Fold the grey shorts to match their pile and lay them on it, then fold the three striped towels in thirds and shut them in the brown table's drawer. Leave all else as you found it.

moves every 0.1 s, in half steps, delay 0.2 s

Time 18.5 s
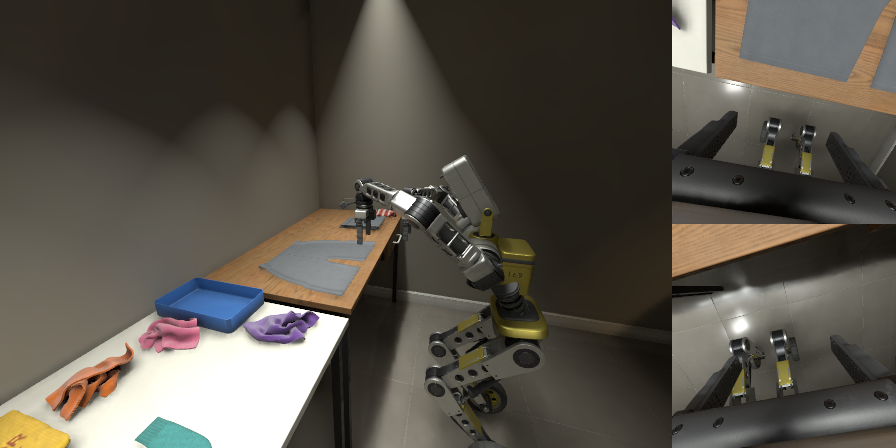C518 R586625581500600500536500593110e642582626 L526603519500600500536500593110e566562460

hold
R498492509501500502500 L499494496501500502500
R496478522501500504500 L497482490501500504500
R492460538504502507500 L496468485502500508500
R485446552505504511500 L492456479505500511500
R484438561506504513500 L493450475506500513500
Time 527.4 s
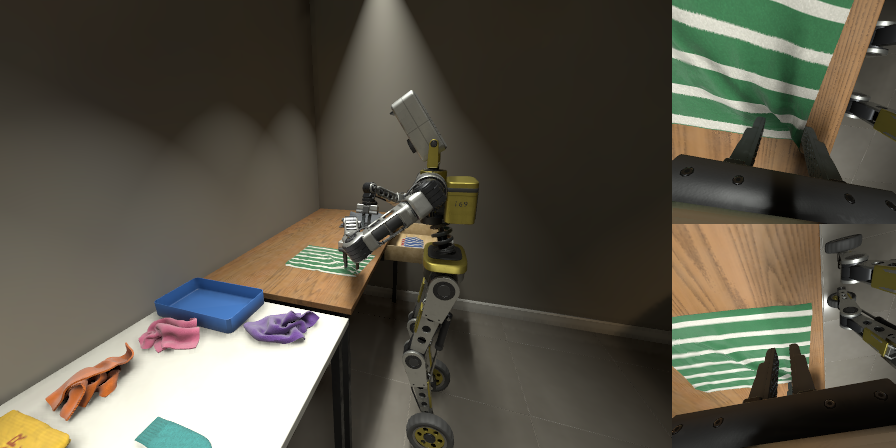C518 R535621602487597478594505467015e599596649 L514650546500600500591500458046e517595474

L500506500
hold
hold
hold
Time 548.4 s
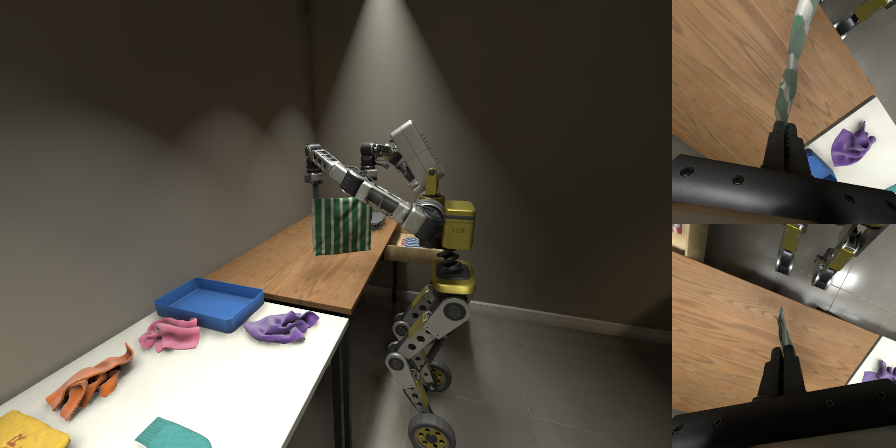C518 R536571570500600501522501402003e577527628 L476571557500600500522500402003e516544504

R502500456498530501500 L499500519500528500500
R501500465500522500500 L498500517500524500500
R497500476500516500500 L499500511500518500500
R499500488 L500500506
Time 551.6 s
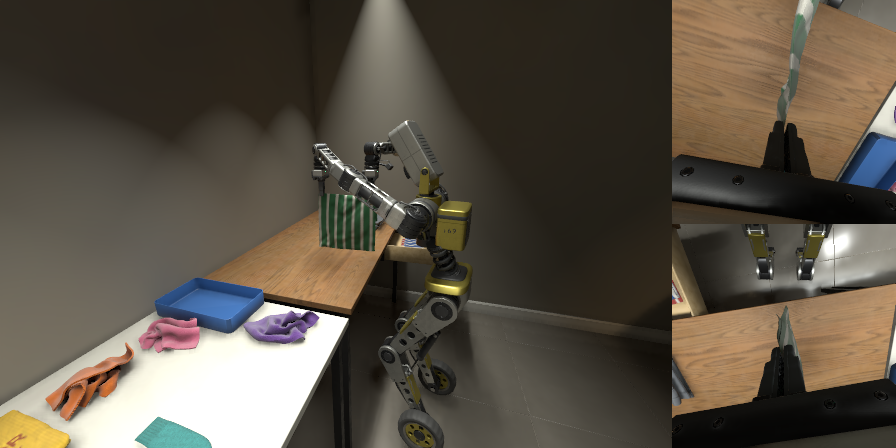C518 R541571574500600500470500405003e593521624 L482571593500600500470500405003e514545535

B508499426
B508499423
B508500421
B508500419
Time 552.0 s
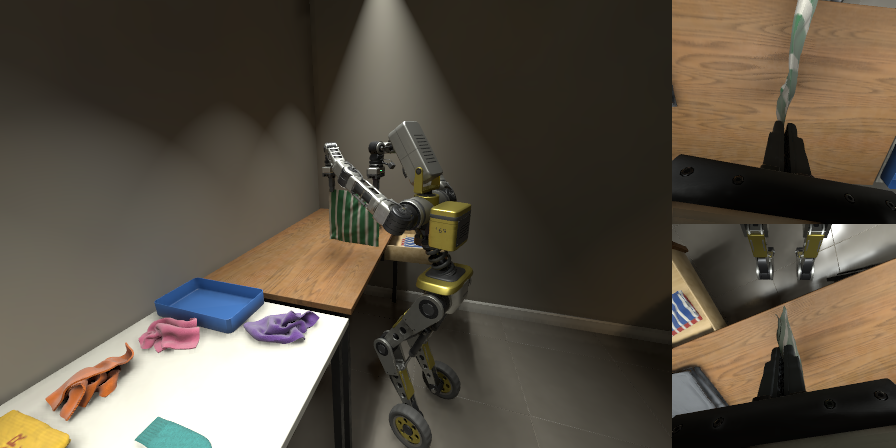C518 R548571589500600500450500414003e610521626 L495571619500600500450500413003e514545556

B508499417
B509499417
L502500501 B509499417
B508499418
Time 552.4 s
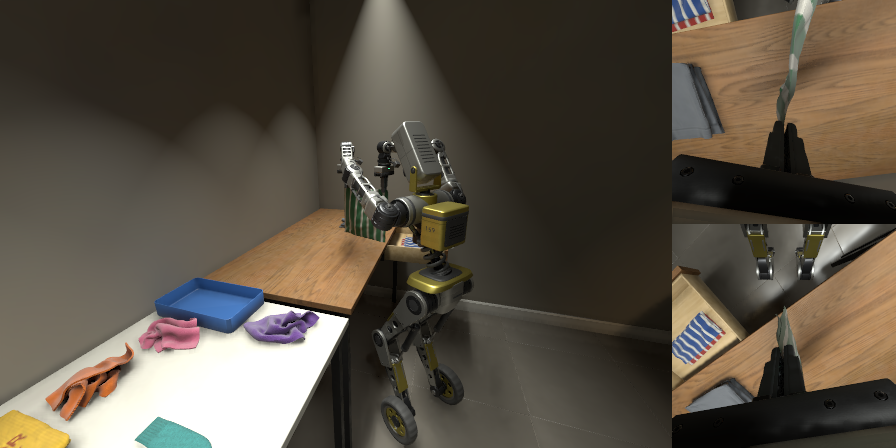C518 R561571603500600500430500429003e630521624 L517571646500600499430500429003e519545580

B508499420
B508500422
B508500425
B507500428
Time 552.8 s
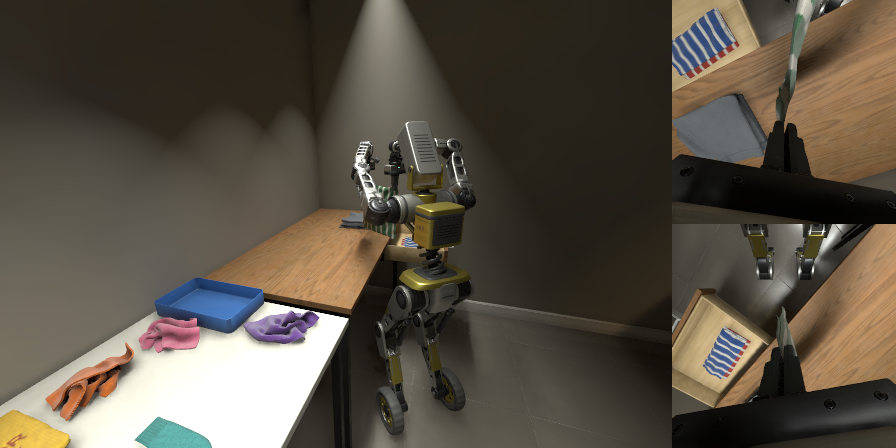C518 R577571614500600500414500448003e649521617 L545571667500600499414500448003e531545602

B507499432
B507499436
B506500441
L498500501 B505500447
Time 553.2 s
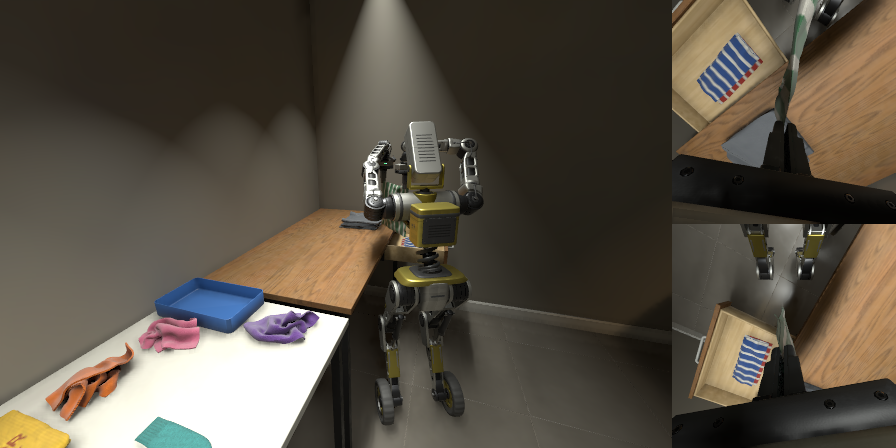C518 R593571620500600500405500469003e663521607 L573571679500600499405500469003e545545619

B505500453
B504500459
L498500501 B504500466
B503500473
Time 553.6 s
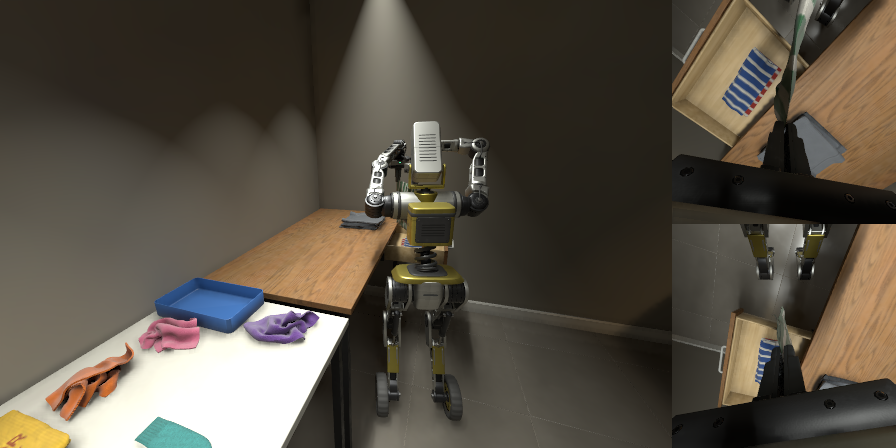C518 R605571622500600500401500485003e673521598 L596571683500600500401500485003e558545629

R498500501 B502500479
B501500486
R498500501500498500500 L498500501
B506500497
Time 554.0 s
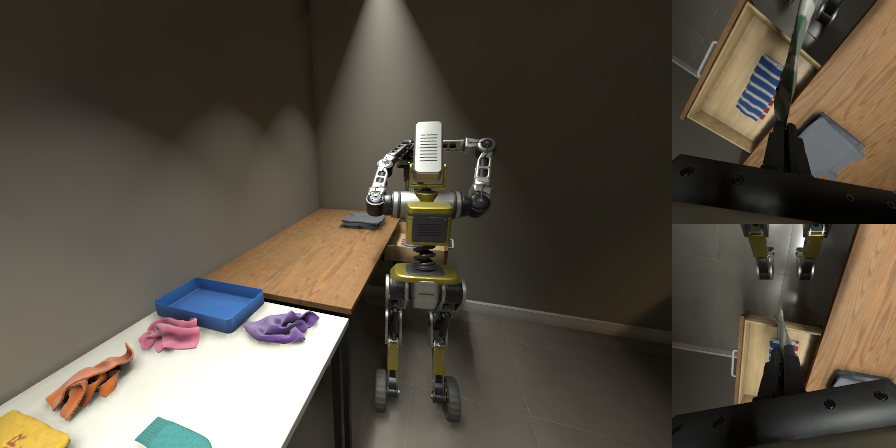C518 R612571623500600500400500494003e677521593 L608571684500600500400500494003e565545634

L498500501 B518500492
L501502504500498500500 B532499485
R504502505 B545499479
L503502503 B554499475
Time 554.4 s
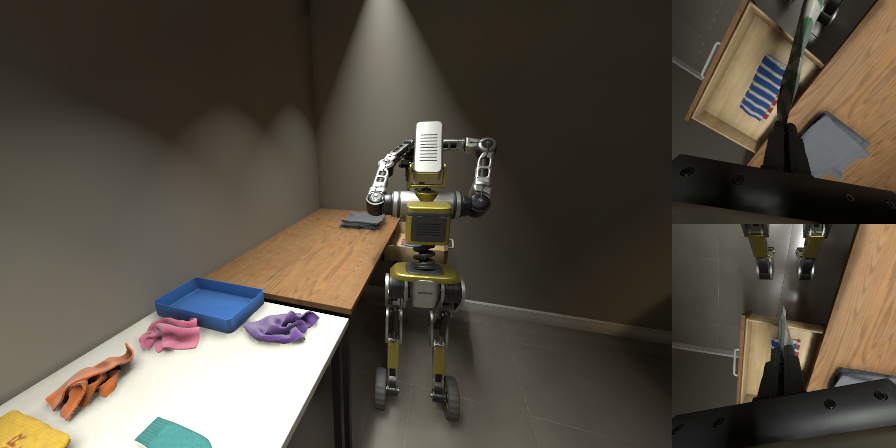C518 R613571625500600501400500495003e678521594 L610571687500600500400500496003e567545638

B558499472
B558498472
B555498474
B548499477
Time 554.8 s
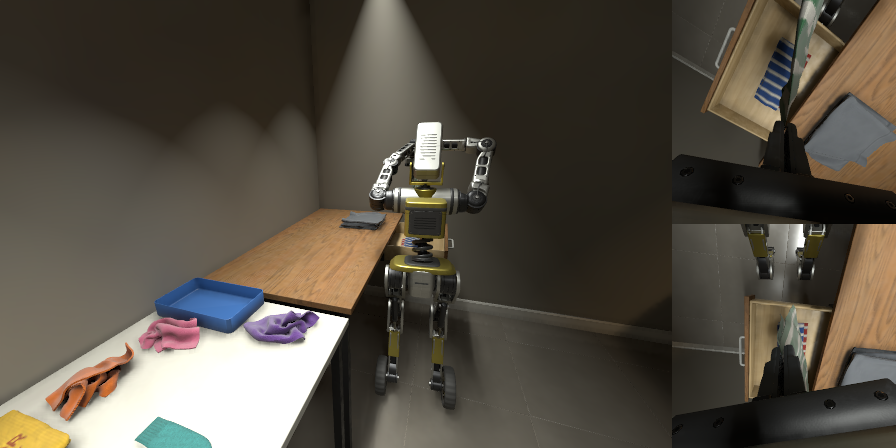C518 R624571646500600500400500502003e686521610 L626571708500600500400500502003e579545661

B536500482
L497498497 B523500489
hold
hold
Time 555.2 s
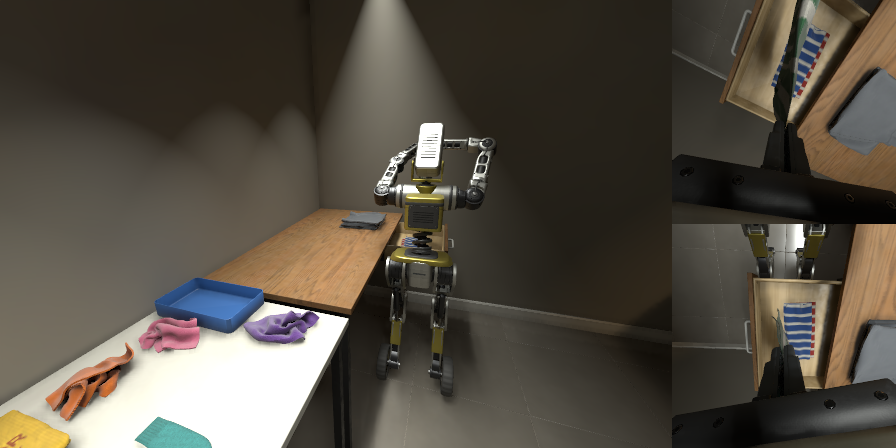C518 R636571665500600500400500509003e695521624 L642571727500600500400500509003e591545683

hold
hold
hold
hold
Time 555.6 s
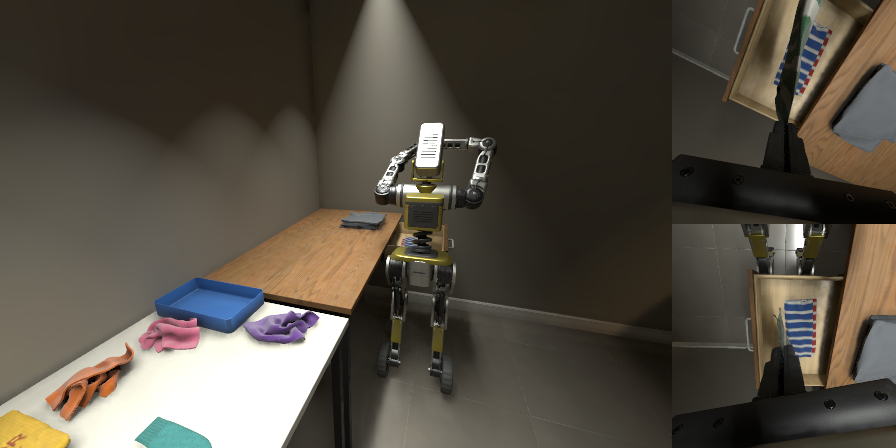C518 R637571666500600500400500510003e696521626 L643571727500600500400500510003e592545685

hold
hold
hold
hold
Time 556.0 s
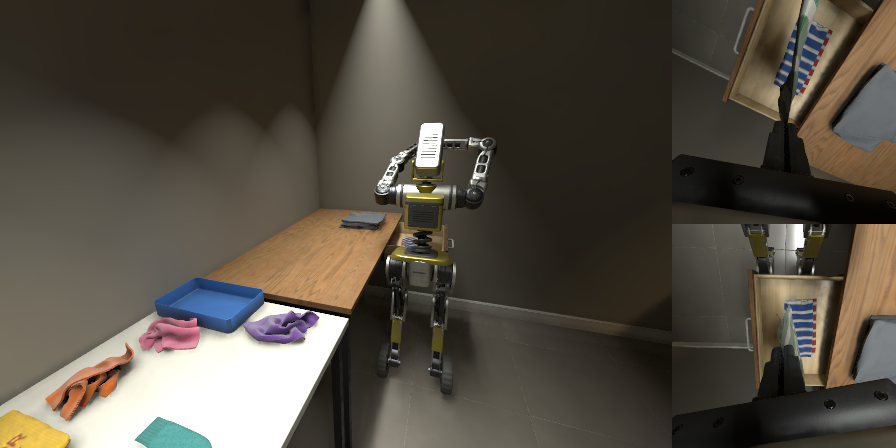C518 R637571666500600500400500510003e696521626 L643571728500600500400500510003e592545685

hold
hold
R504510501500502500500 L510510499500502500500
R508520500500504500500 L520520499500504500500
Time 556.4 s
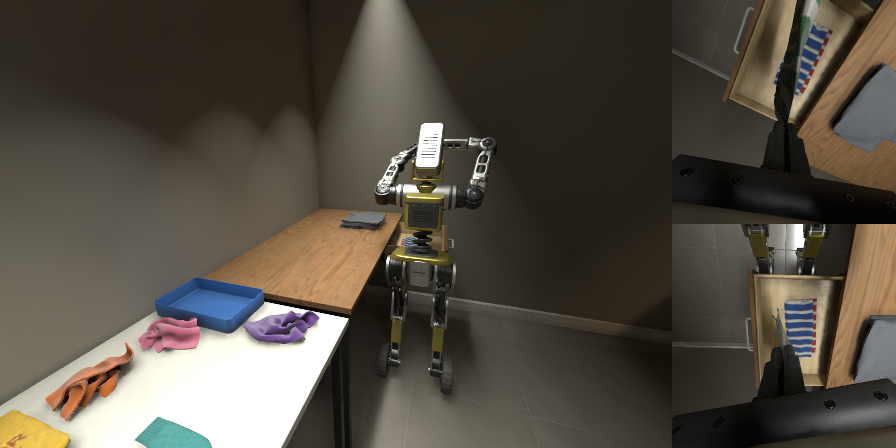C518 R637571667500600500400500510003e696521626 L643571728500600500400500510003e592545685

R513532501500506500500 L532532497500506500500
R513540501500508500500 L538542496500508500500
R511546501500510500500 L539546498500510500500
R511548501500510500500 L534548497500510500500
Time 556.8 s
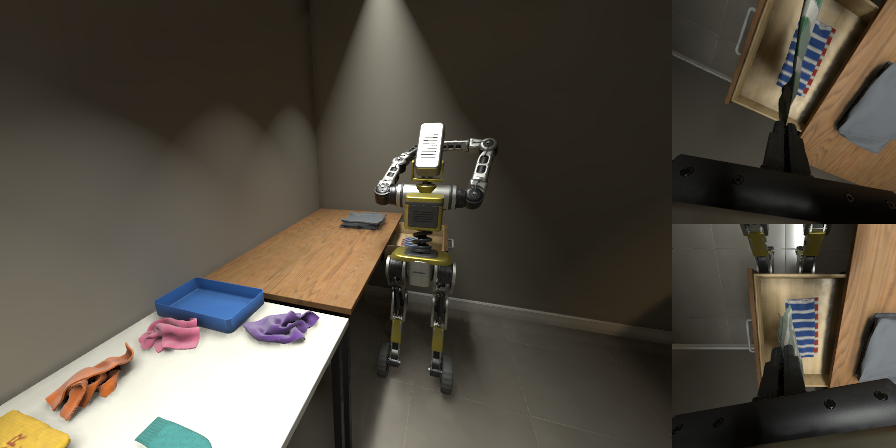C518 R638575667500600500401500513003e698522626 L647575727500600500401500513003e595547685

R509548502500510500500 L529548498500510500500
R507548502500510500500 L522550498500510500500
R504550501500508500500 L518550499502508499500
R504550501500508500500 L512550499502508499500
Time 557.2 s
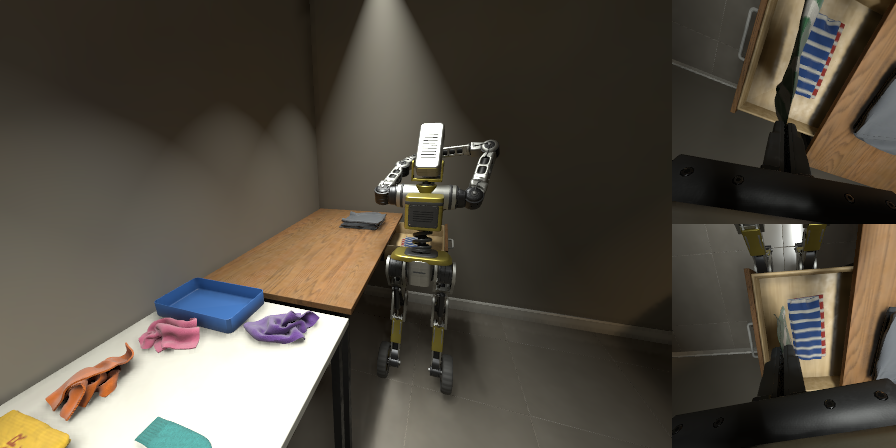C518 R641586667500600500402500520003e700525627 L655586727500600500402500520003e600552685

R500552500501508502500 L504552501500508500500
R498554501e495506512 L501552502
R496554501500502500500 L500556500499502498500
R494554502 L500556500499502498500
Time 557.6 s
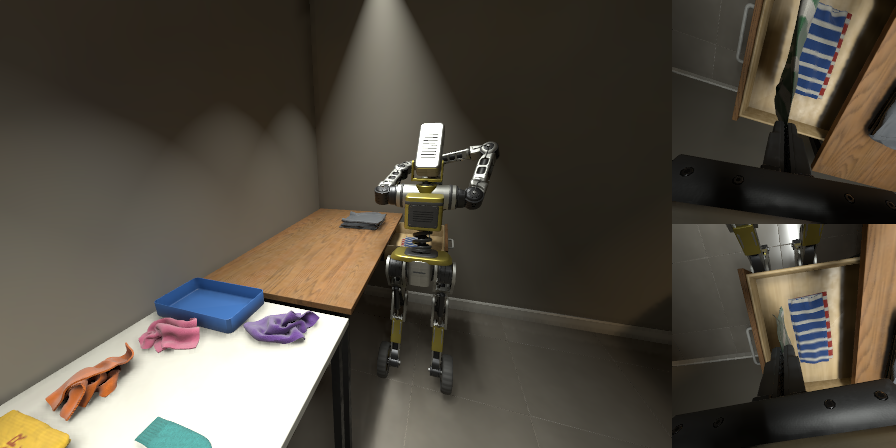C518 R641597667500600500404500526003e701527630 L657597726500600500404499526003e598557688

R492556502500502500500 L498554501
R490552503 L494552502500502500500
R481550505 L481548507
R472546510 L472546510
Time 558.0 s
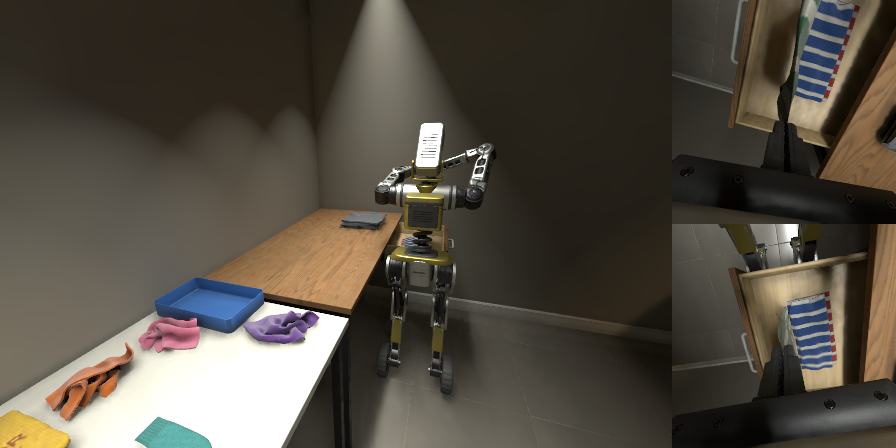C518 R640609667500600500404500528003e699529634 L657609726500600500404500528003e594563692

R466542513 L464542512
R462538513 L462540513
R460534513 L460536513
R458534514 L458534514
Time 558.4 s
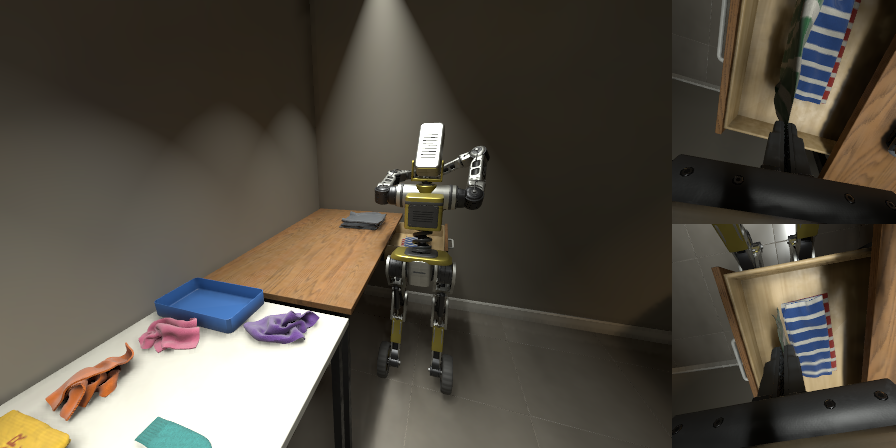C518 R635620669500600500404500528003e693533641 L652620728500600500404500528003e587567696

R456534514 L458532514
R458534514 L458534514
R460534513 L458536514
R460536513 L460536513
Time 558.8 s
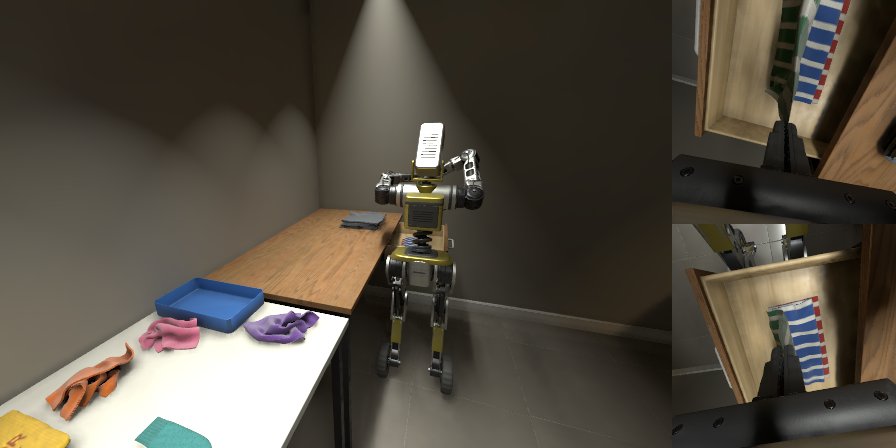C518 R624628673500600500404500528003e681538650 L642628732500600500404500528003e576571699

R460536513 L460534513
R460536513 L460536513
R460536513 L460536513
R460536513 L460536513
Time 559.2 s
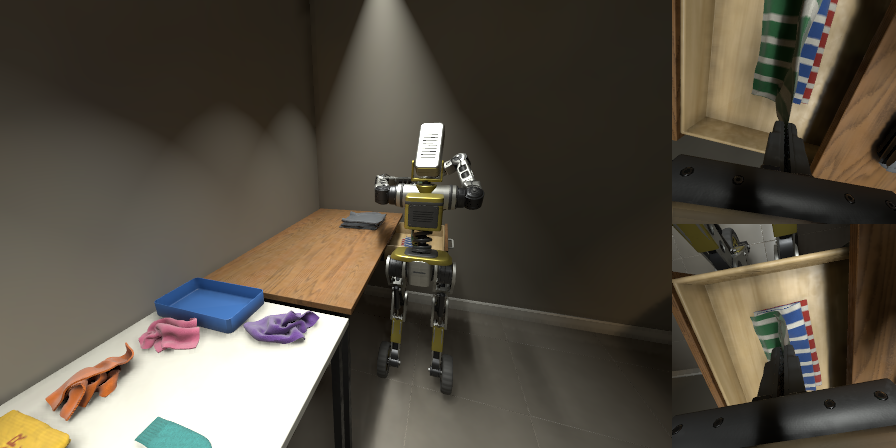C518 R617635676500600500404500528003e674542654 L634635735500600500404500528003e570574701

R460536513e463538516 L460538513
R462536513e472546518 L462536513
R470528510e481542516 L469530509
R479520506e491532511 L479520506
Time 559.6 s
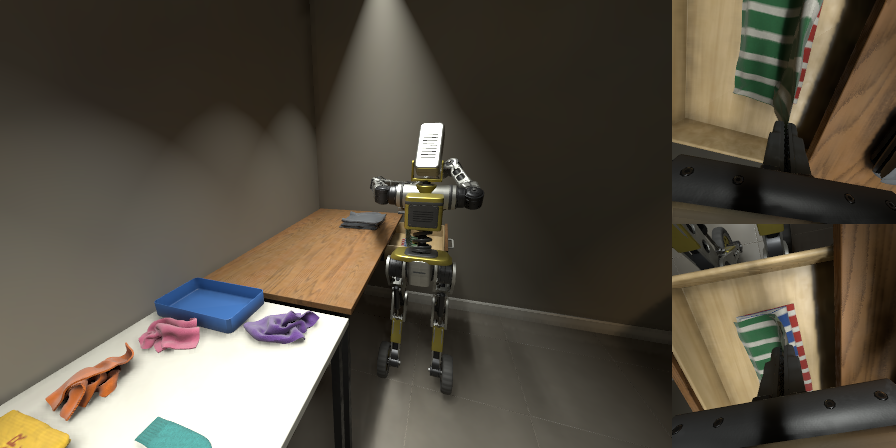C518 R608643679500600500404500528003e665550658 L625643738500600500404500528003e563578701

R488510503 L488510503
hold
hold
R502500499
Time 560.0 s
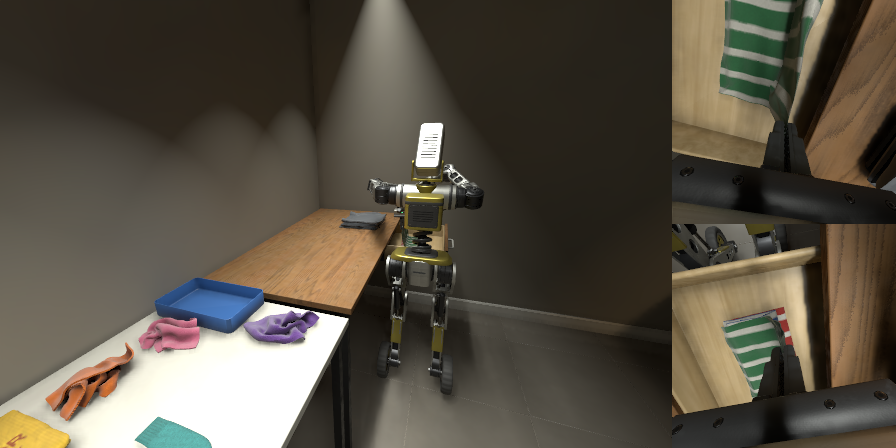C518 R603648680500600500404500528003e662557660 L620648739500600500404500528003e560580701

hold
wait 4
R494504502 L497504503
R490510503e495520505 L491510505
R485516504500502500500e496534509 L483518507
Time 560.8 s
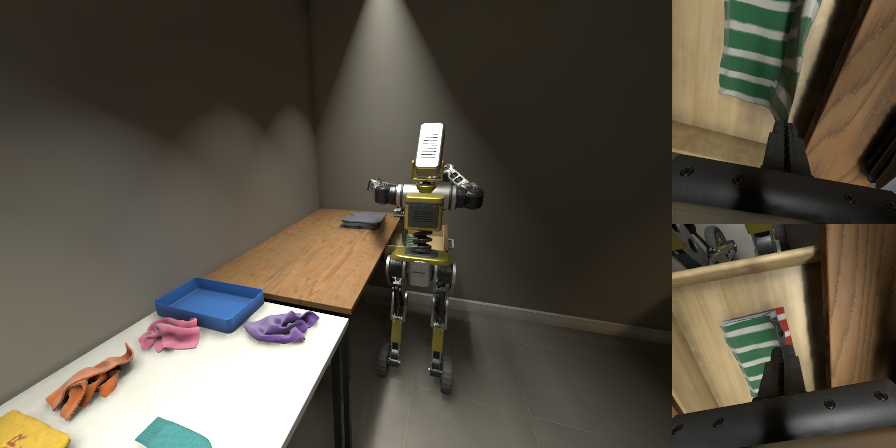C518 R603648680500600500404500528003e662557660 L620648739500600500404500528003e560580701

R481520507e492542510 L481522507501500502500
R483518505e492538508 L483518507
R488512503e491524505 L488512503
R494506502e494510502 L494506502
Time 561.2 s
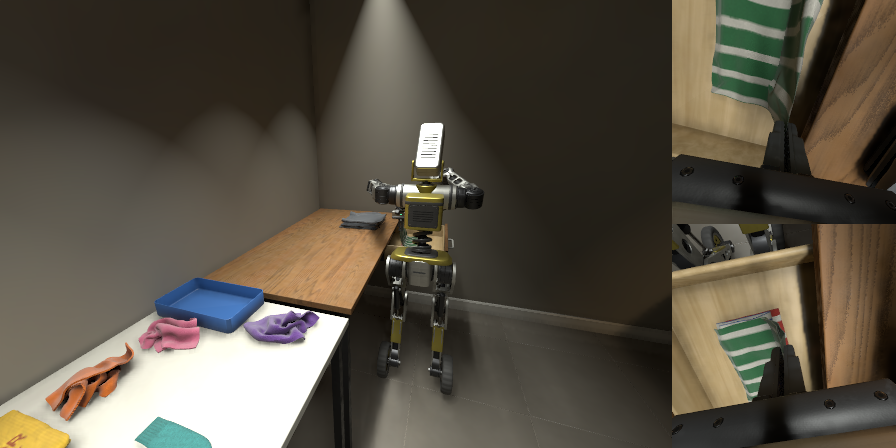C518 R600651681500600500404500529003e661563662 L617652740500600500404500528003e559582701

R498502501e496504501
Re501506502
hold
hold
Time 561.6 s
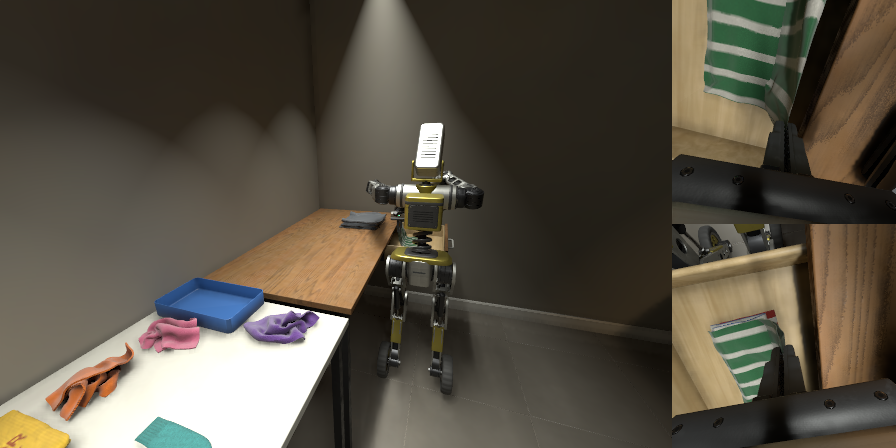C518 R598653682500600500404500529003e660567662 L616653741499600500404499528003e558582701

L499500498
hold
R508502498501500502500 L508502498501500502500
R515506496501500504500e526508503 L515506496504500505500
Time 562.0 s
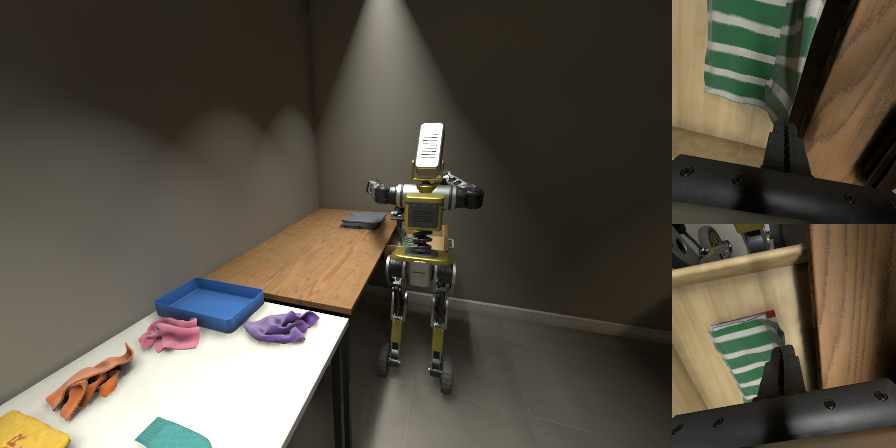C518 R598653682500600500404500529003e661567662 L616653741499600500404499528003e558582701

R527510493502500508500e549518505 L525510491507500509500
R532514489503500512500 L530512488508500508500
R534516488504500513500 L534514487511500509500
R534516488504500513500 L534516488511500509500
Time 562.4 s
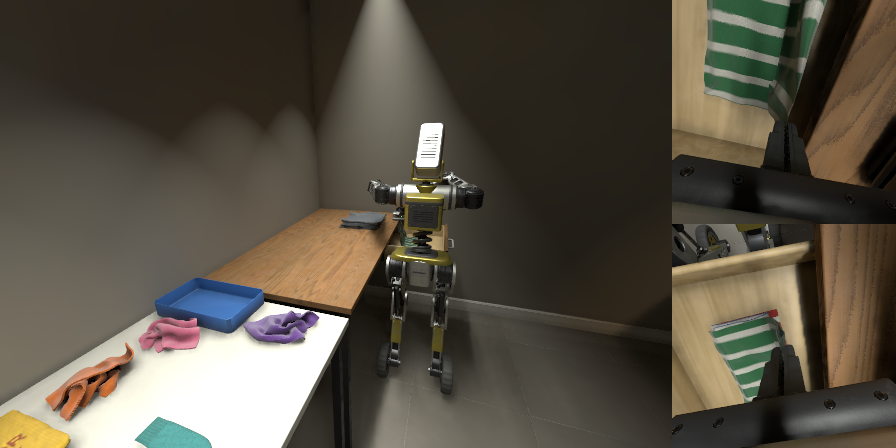C518 R601654681497600501404496529003e666569663 L619655740496600503404495528003e561582701

R532514489504498513500 L533516491511500509500
R532516489504498513500 L530516490511502509500
R532518489504500513500 L532516489509502510500
R532518489504500513500 L532518489509500510500
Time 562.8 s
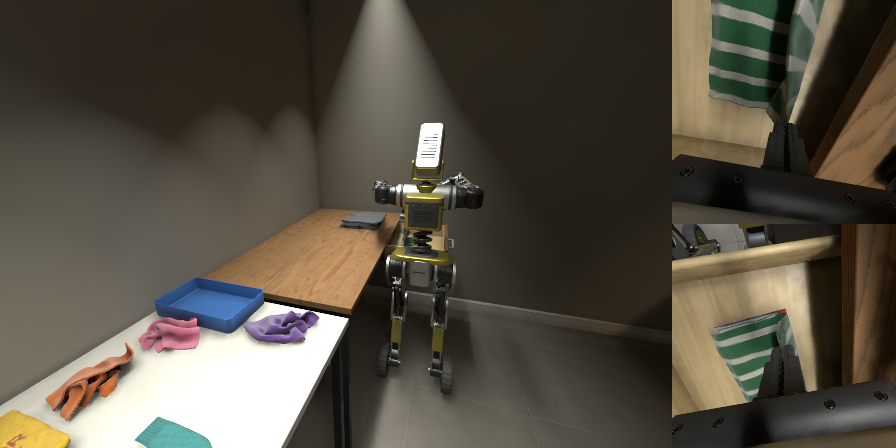C518 R610658678485599505405484528003e681570662 L627658737488599512405485528003e572583701

R530520490502500516500 L530520490511500509500
R530522490502500516500 L529520492511502509500
R530524490504500513500 L528524490510502512500
R528524490504500513500 L528524490510502512500
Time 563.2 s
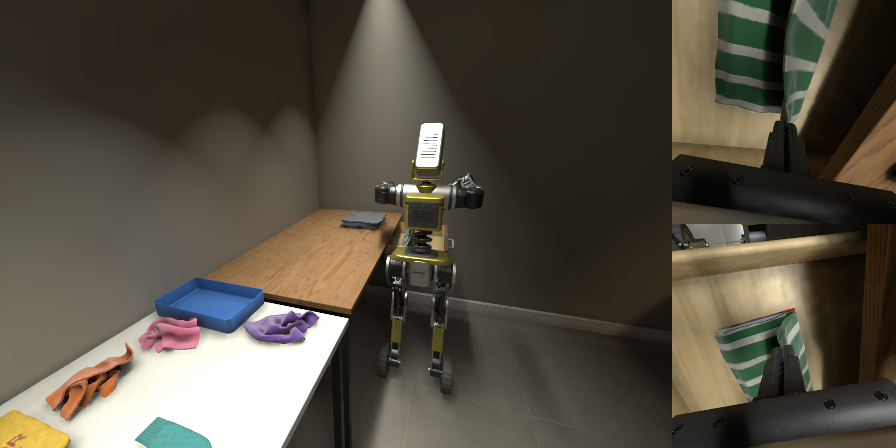C518 R616662676475597507407474527003e690572660 L633662735482597519406477527003e579585699

R527524493504500515500 L526524491510502512500
R527526493504500515500 L525526493510502512500
R526528491504500513500e540524481 L527528493509502510500
R525528491504500513500 L525528491509502510500
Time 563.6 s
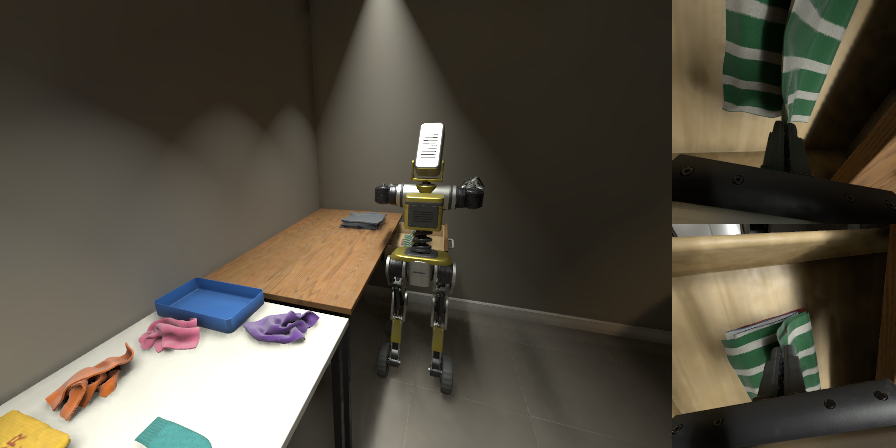C518 R622667674465593510411463526003e700576656 L639667733474593526409467526003e590589695

R519522495503500512500 L519522493507502509500
R513516496502500508500 L513516496504502505500
R508508498 L506508500502500501500
R502502499501500502500 L502502499
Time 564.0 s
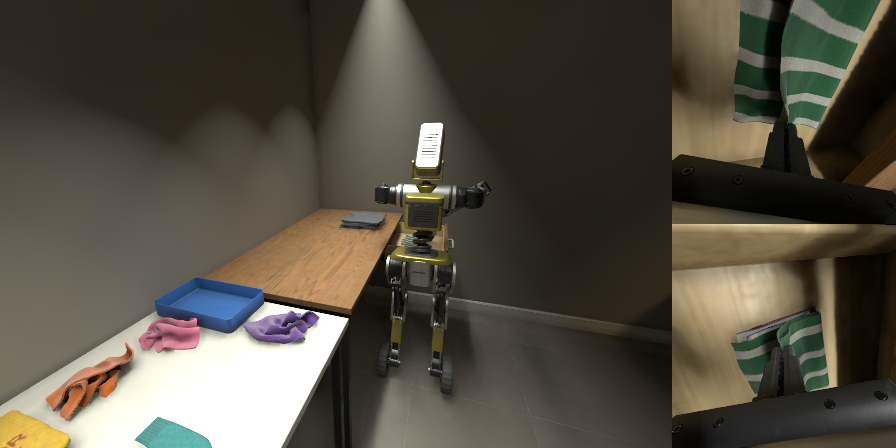C518 R627673672455589513415454525003e709582651 L644673731467589532412459525003e601595689

R500500500
hold
hold
R504504499 L504504499
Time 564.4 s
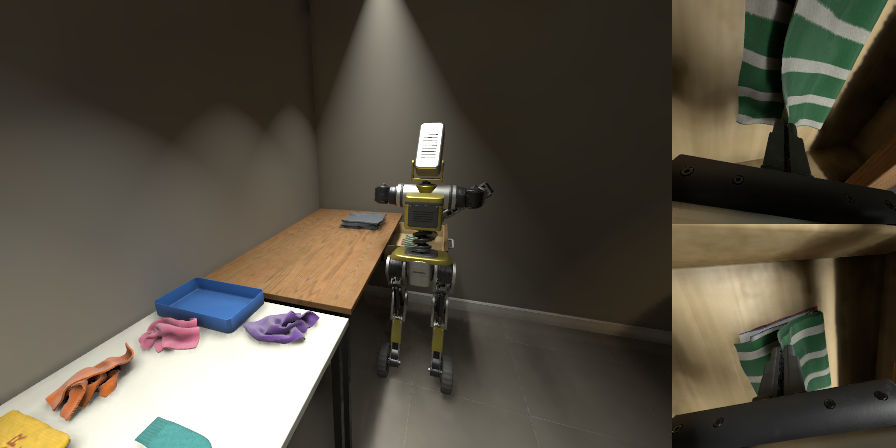C518 R628674672453588513416452524003e710583650 L645674731467588533413458525003e602596687

R508508498501500502500e512514490 L508508498502502499500
R512512497501500504500e520520484 L513512496
R513514494501500504500e522522482 L515514496502502501500
R515514496503500503500 L517514493502502501500
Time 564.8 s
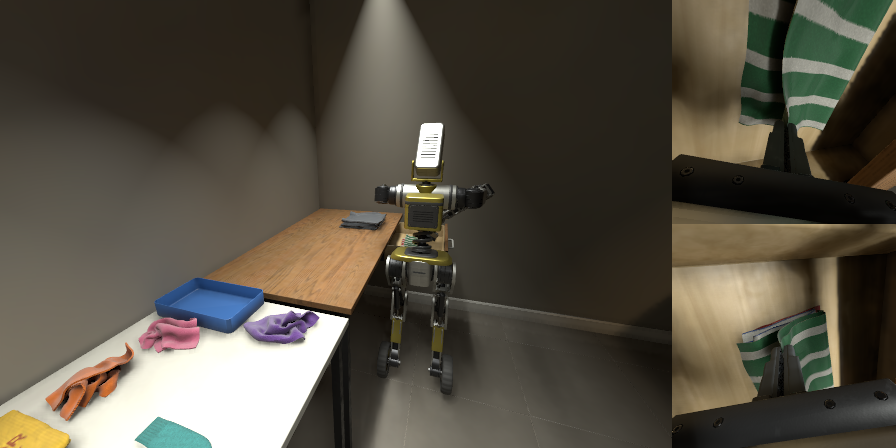C518 R629675671452587513417450524003e712586648 L646675730467588534413458525003e604597686

R515516496503500503500 L517514493504502499500
R513514496501500504500 L513512496
R510510497 L510508497502502499500
L506504498
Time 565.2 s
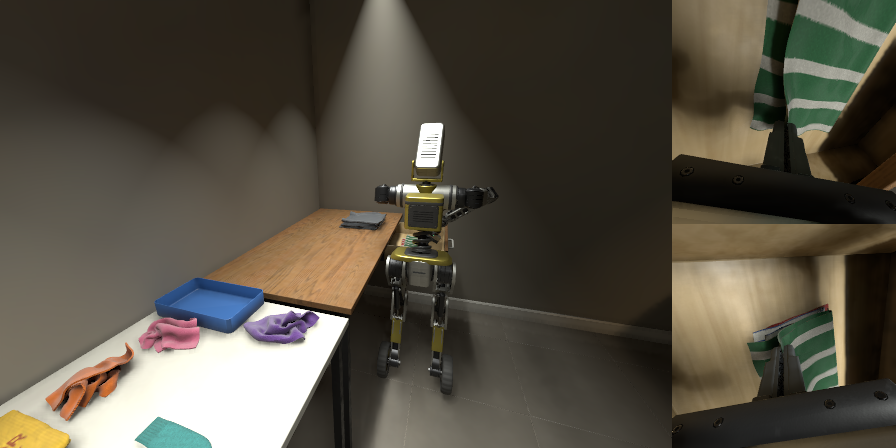C518 R632678670450586515418448523003e715589645 L649678729467588536413457525003e607600683

L502502499
R499500498
hold
hold
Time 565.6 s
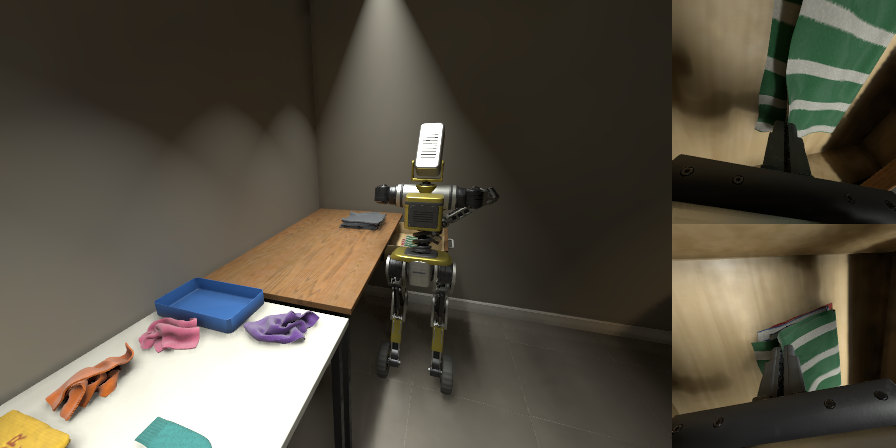C518 R633679670450585515418448524003e716590644 L650679729468587537413457526003e608601681

R500500500501500502514 L500500500500500500514
hold
hold
hold
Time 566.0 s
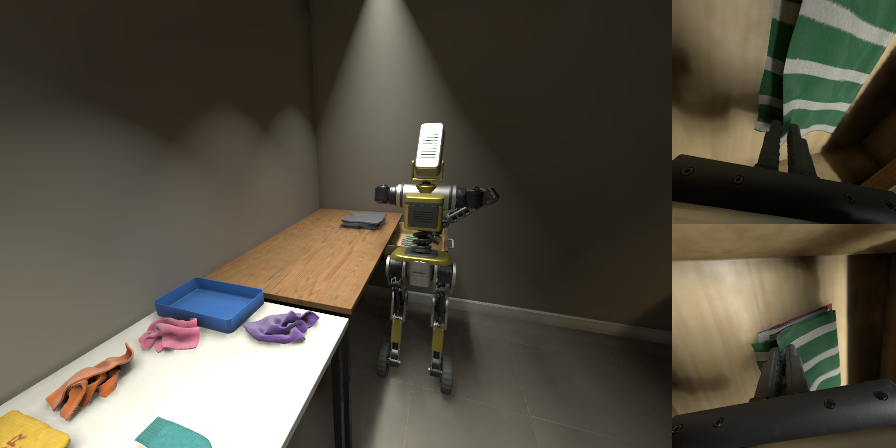C518 R633679670449585515419447524017e717590644 L650679729468587537413457526017e608601681

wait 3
R512498497499500498500 L512500497498500494500
R521496494498500494500e515496487 L523498492499500488500
R525490493497500490500e519494484 L526490491497500482500
R523482492496500487500 L525482493494500479500
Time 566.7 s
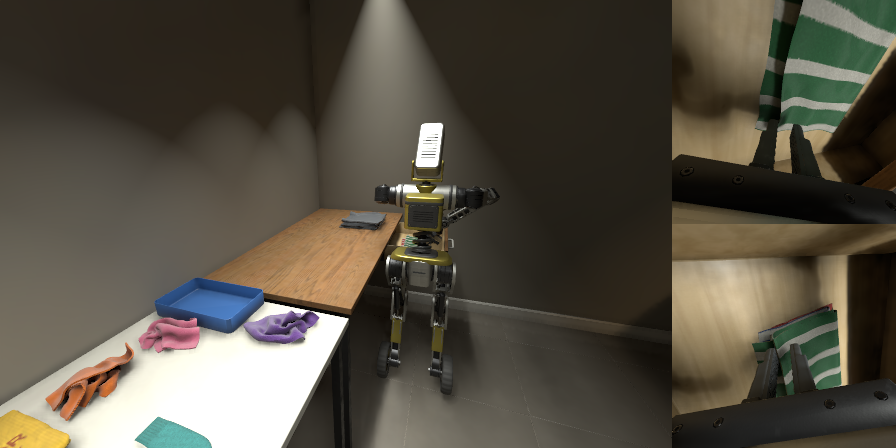C518 R634679669450585515418447524017e717589643 L651679729469588536413459526017e608601681

R517468495495500481500 L517470495494500477500
R512460497493500475500 L511460495492500479500
R508458498494500477500 L506458498491500484500
R501462498495500483500 L502460499491500490500
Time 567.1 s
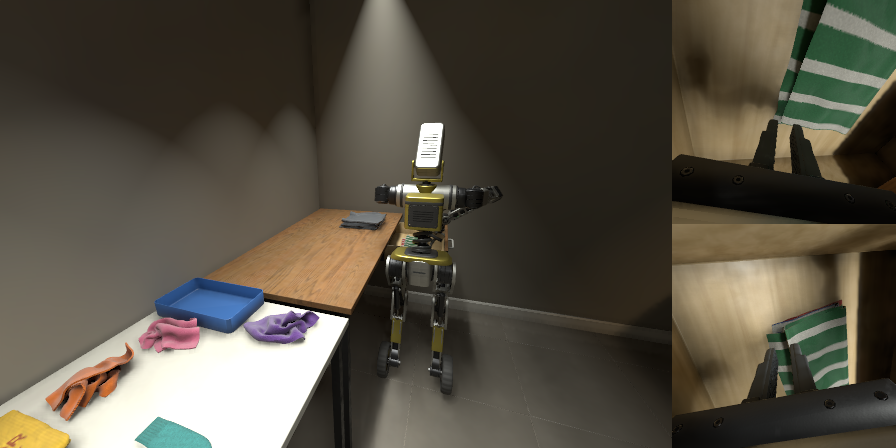C518 R639675668459590512413457525017e719585642 L656675727483593533408473527017e603596687

R496464501496502485500 L496462501490498492500
R492464502494500487500e470460521 L490464503490498494500
R487464504495500489500e470462519 L487466504491500496500
R483464507496500487500 L485466504493500496500e471474514
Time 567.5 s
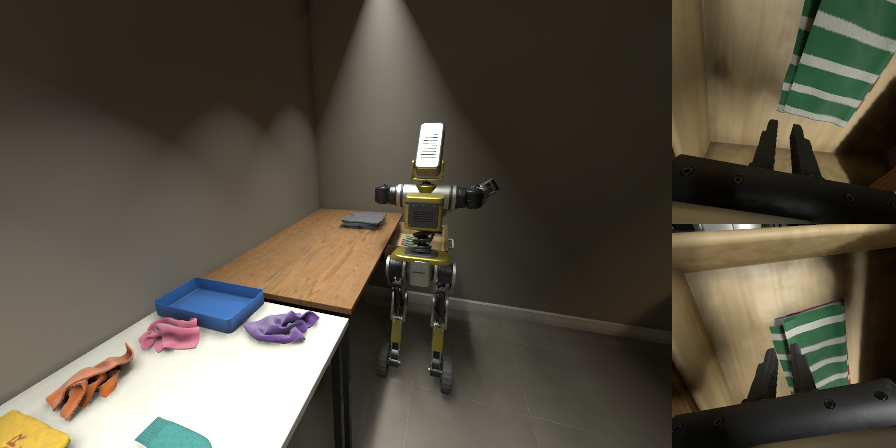C518 R640666668473596509408471527017e715577646 L657666726492596526405484528017e596590692

R477466506496500487500 L477468508493500496500
R472468510497500488500 L474466509490500494500
R470470510497500488500 L470470510490498494500
R468470511497500488500 L468470511493498496500
